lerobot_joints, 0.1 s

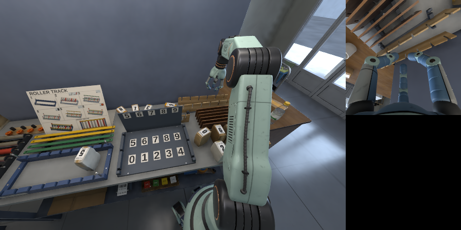R joints 41 35 64 7 71 -50, 474 -397 1082, 8 -4 -100, 99 13 7, 24, tips 0 -20 147, 17 10 146, -17 10 146. Torso joints 278. Base. Head -30 47. Camera 41 170 1528, 58 -34 -74, -51 -86 0
{"j1.pos": 40.9, "j2.pos": 34.6, "j3.pos": 64.4, "j4.pos": 6.6, "j5.pos": 70.5, "j6.pos": -50.0, "grip.pos": 17, "thumb_x.pos": 0.0, "thumb_y.pos": -20.2, "thumb_z.pos": 146.5, "index_x.pos": 17.0, "index_y.pos": 10.3, "index_z.pos": 146.4, "middle_x.pos": -17.0, "middle_y.pos": 10.3, "middle_z.pos": 146.4, "t1.pos": 278.5, "forward.pos": 0.0, "left.pos": 0.0, "turn_left.pos": 0.0, "pan.pos": -30.4, "tilt.pos": 47.4}

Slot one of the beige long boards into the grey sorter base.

{"j1.pos": 40.1, "j2.pos": 40.4, "j3.pos": 57.2, "j4.pos": 6.8, "j5.pos": 70.8, "j6.pos": -39.9, "grip.pos": 17, "thumb_x.pos": 0.0, "thumb_y.pos": -20.3, "thumb_z.pos": 146.5, "index_x.pos": 17.0, "index_y.pos": 10.4, "index_z.pos": 146.3, "middle_x.pos": -17.0, "middle_y.pos": 10.4, "middle_z.pos": 146.3, "t1.pos": 278.5, "forward.pos": -0.1, "left.pos": 0.1, "turn_left.pos": 0.0, "pan.pos": -30.4, "tilt.pos": 47.3}
